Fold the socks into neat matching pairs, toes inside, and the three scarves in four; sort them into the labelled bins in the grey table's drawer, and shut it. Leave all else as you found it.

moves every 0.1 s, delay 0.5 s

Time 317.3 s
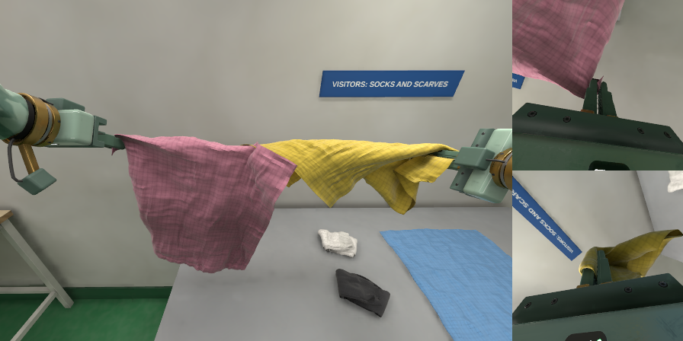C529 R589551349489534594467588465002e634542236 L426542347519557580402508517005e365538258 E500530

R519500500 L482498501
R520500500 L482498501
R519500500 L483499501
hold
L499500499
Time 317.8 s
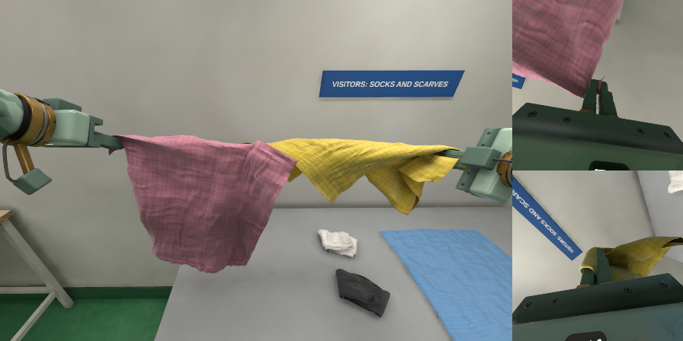C529 R591550349488534593468588464002e635543235 L424542347520557580402508518006e365538256 E500530

hold
L500500500500500500500
hold
L500499499
hold
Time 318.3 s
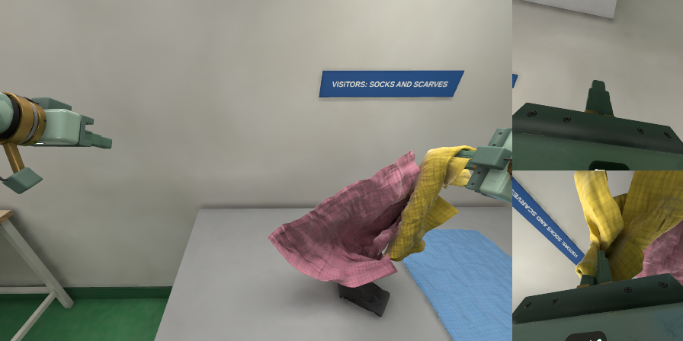C529 R596551349492534594466587465002e635544233 L419542347515557581401506514000e364538255 E500530

hold
hold
hold
hold
hold
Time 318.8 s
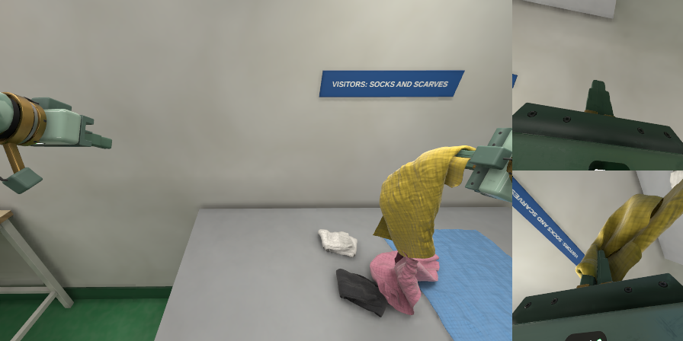C529 R596551349492534594466587465002e635544234 L419542347515557581401506514000e364538255 E500530

hold
hold
hold
hold
hold
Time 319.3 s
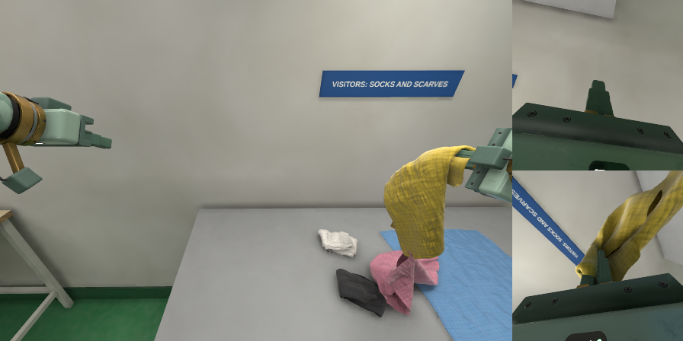C529 R596551349492534594466587465002e635544234 L419542347515557581401506514000e364538255 E500530

hold
hold
hold
hold
hold
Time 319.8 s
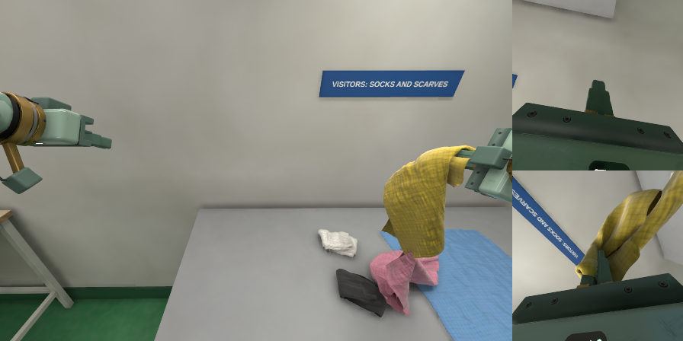C529 R596551349492534594466587465002e635544234 L419542347515557581401506514000e364538255 E500530

hold
hold
hold
hold
hold
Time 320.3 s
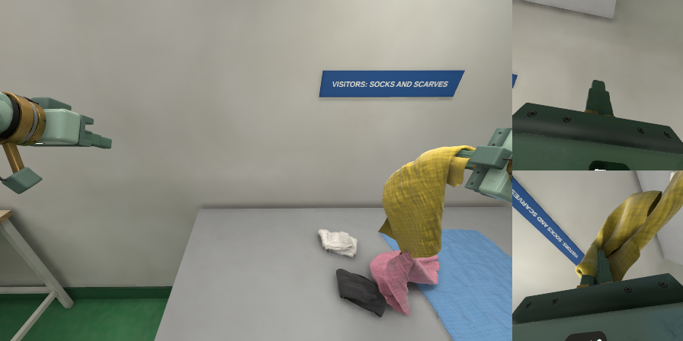C529 R596551349492534594466587465002e635544234 L419542347515557581401506514000e364538255 E500530

hold
hold
hold
hold
hold
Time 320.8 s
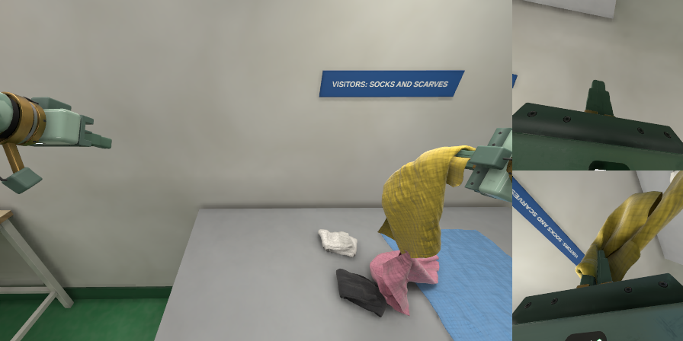C529 R596551349492534594466587465002e635544234 L419542347515557581401506514000e364538255 E500530

hold
hold
hold
hold
hold
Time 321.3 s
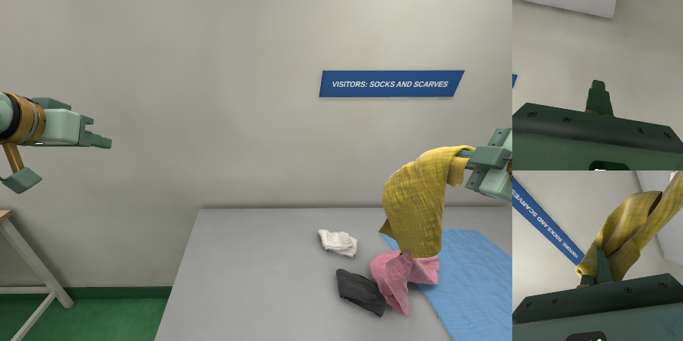C529 R596551349492534594466587465002e635544234 L419542347515557581401506514000e364538255 E500530

hold
hold
R500493499 L500500500500500500510
R500487499 L500500500500500500523
R500483500500499500500
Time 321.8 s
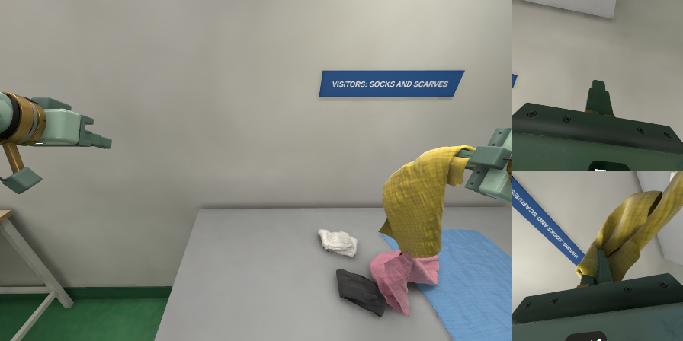C529 R596551349492534594466587465002e635544234 L419542347515557581401506514000e364538255 E500530

R500482500 L500500499500500500514
R500480499
R500480499 L500499499500500500515
R500478500
R500477500 L500499500500500500518
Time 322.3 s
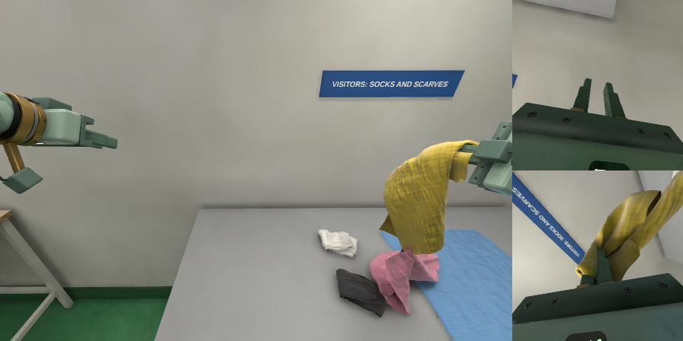C529 R596546349492534594466587465002e635543234 L419542347515557581401506514023e364538255 E500530

R500476499 L500500500
R500475499 L500500500500500500518
R500474499
R500473500 L500499499500500500520
R500473500
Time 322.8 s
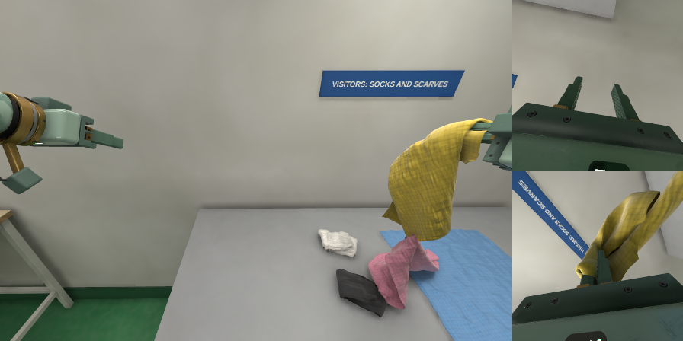C529 R596534349492534594466587465002e634540237 L420542347515557581401506514070e364538255 E500530

R499471500501500500500 L499500499
R499470499 L500501499502499500500
R499469500e495482507 L500503499504499501500
R498467500e494480508 L500507498504499501500
R497465500 L501511497504498501500
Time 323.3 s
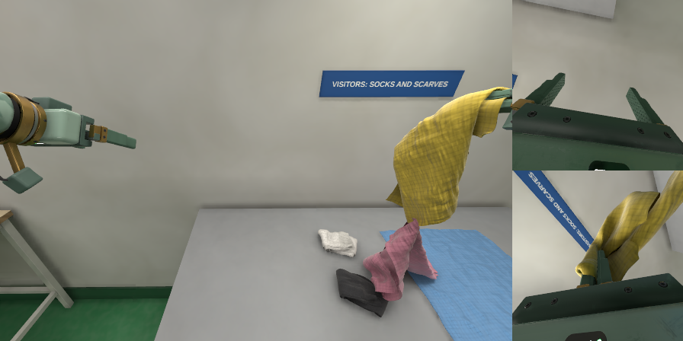C529 R596520349492535593466587465002e633535241 L420542347515557581401506514108e364538255 E500530

R495465501 L502515496505498501500
R494464502 L502518496505499501500
R493464502 L503520495504498501500
R492466502 L503521494504498501500
R491469503 L504520494505499502500
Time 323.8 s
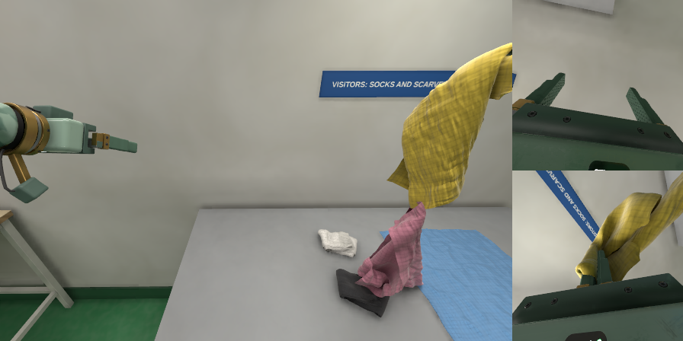C529 R596503349492534594466587465002e630527246 L420546347512552584401504512108e363540253 E500530

R490473503 L504518495505499501500
R490478502 L505517495504500501500
R488481502 L506515495504502501500
R484483503e488484505 L507513495503505500500
R479485503500499500500 L509512495502507499500
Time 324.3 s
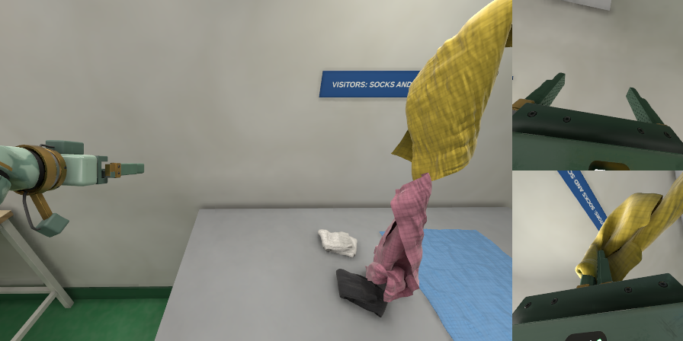C529 R591484350492534594466587465002e623515253 L421557344509544589400500509108e362544250 E500530

R473485503 L510512495502508499500
R469487504 L510511495502508499500
R467488504 L511511495502508499500
R465488504 L512511495502508499500
R464490503 L513510495502508499500
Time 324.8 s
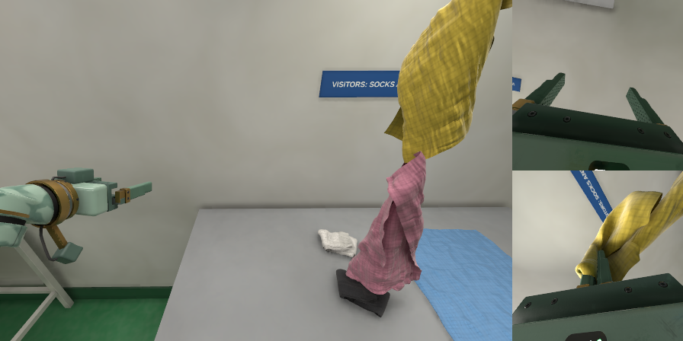C529 R583474352492534594466587465002e616506257 L425565342514538591401499515108e361547247 E500530

R464492503 L513509495502508499500
R465494503 L513509496502508499500
R466495503500500501500 L512509496502508499500
R468497503 L512509496502507499500
R470499502 L512508496502507499500
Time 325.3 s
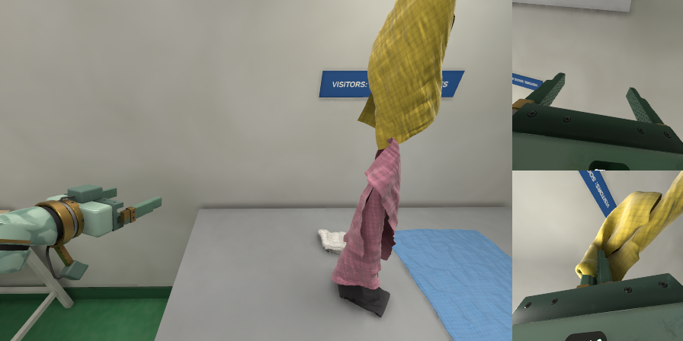C529 R565468355492534594466587465002e606498263 L432571339528535590405500530108e360549244 E500530

R472500502e483491504 L513507497501506499500
R473500502 L513507497501506499500
R473500501 L513507496501506500500
R474502501 L513507496501505500500
R475502501 L513507497501505499500
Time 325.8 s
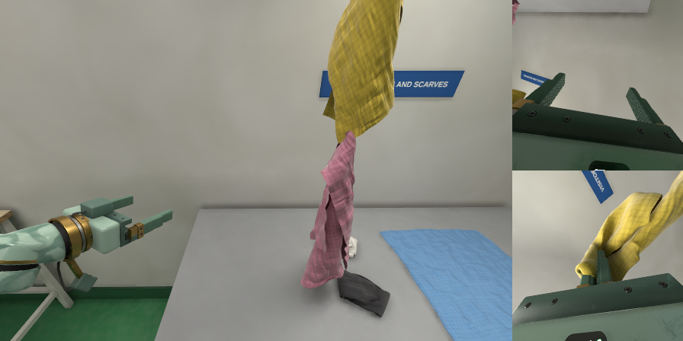C529 R546466356492534594465587466002e595492268 L439576337541531586410500543108e361551244 E500530

R476502501 L512506497501505499500
R477502501 L512505497501505499500
R477503500499499500500 L512504498501504500500
R479503500 L511505498500504500500
R480504501500500500500 L511505498500504499500e503502507
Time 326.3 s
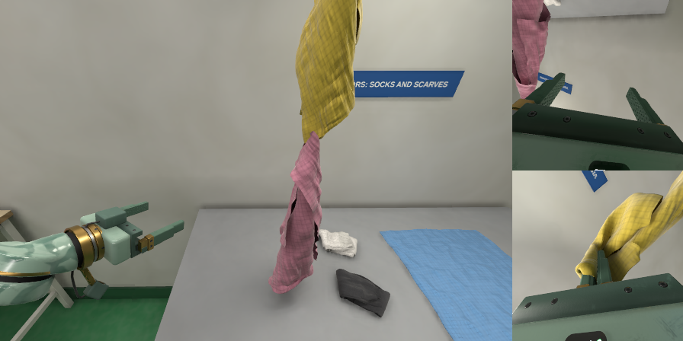C529 R532466357492534594465587466002e586489270 L446580336550528582415500552108e362554247 E500530

R481504501 L511504498501504499500e502502506
R483504500 L510503498501504500500
R484504500 L509503498500503500500
R486503500 L508502498501503500500
R492502499 L505501499
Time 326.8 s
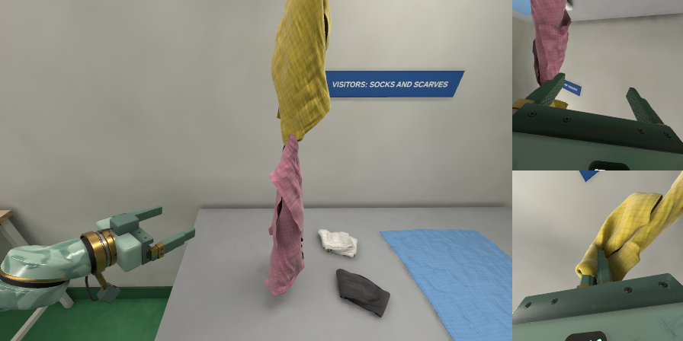C529 R519468358492534594466587465002e577487273 L452583335557527577420501559108e363556251 E500530

R497500499
hold
hold
hold
hold
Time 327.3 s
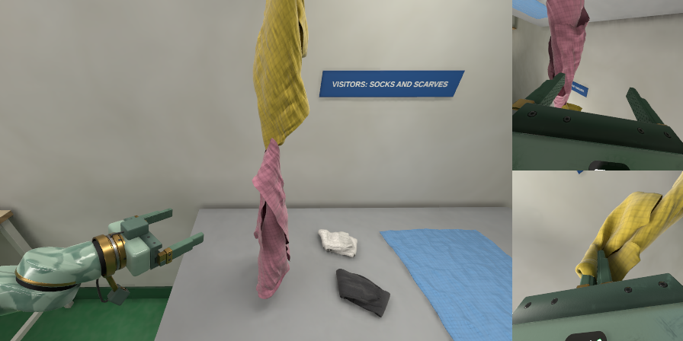C529 R511471358492534594466587465002e572487274 L457585334562526574423500564108e364558253 E500530

hold
hold
hold
hold
hold
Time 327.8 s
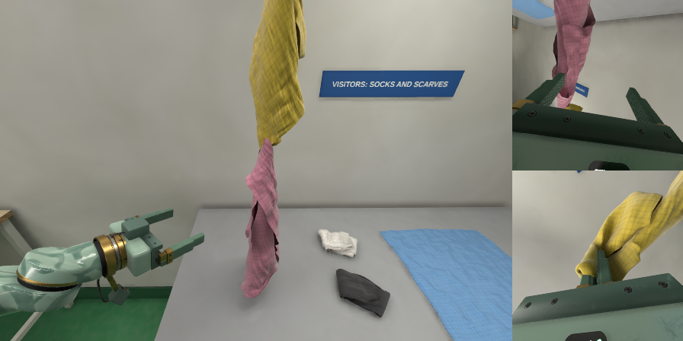C529 R511471358492534594466587465002e571487274 L457585334562526574423500564108e364558253 E500530

hold
hold
hold
hold
hold
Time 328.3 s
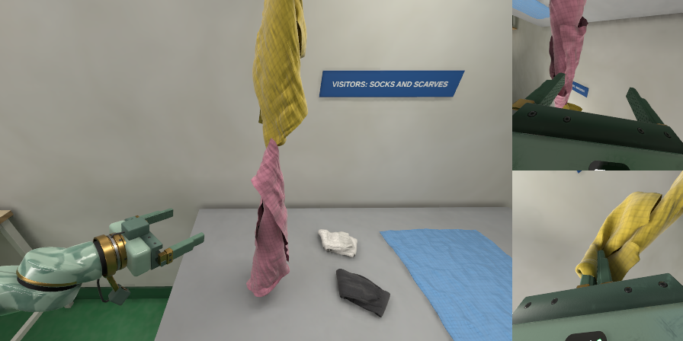C529 R511471358492534594466587465002e571487274 L457585334562526574423500564108e364558253 E500530

hold
hold
hold
hold
hold
